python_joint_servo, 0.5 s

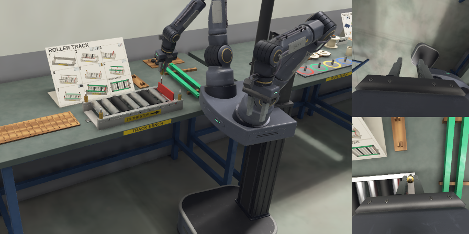R joints -16 -1 -40 134 -56 40 98, 274 -398 152, 5 -30 -95, -99 -17 0, 17. L joints -16 -15 -38 99 -27 85 -1, 267 447 332, 0 0 -100, 35 -94 0, 43. Torso joints 581. Base. Camera 1013 1426 981, -36 -79 -49, -92 38 6
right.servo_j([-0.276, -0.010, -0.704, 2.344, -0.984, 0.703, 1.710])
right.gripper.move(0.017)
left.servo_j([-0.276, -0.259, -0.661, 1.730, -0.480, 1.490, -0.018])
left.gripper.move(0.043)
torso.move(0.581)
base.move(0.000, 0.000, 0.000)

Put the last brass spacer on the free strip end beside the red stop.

right.servo_j([-0.247, 0.067, -0.727, 2.363, -1.021, 0.599, 1.754])
right.gripper.move(0.000)
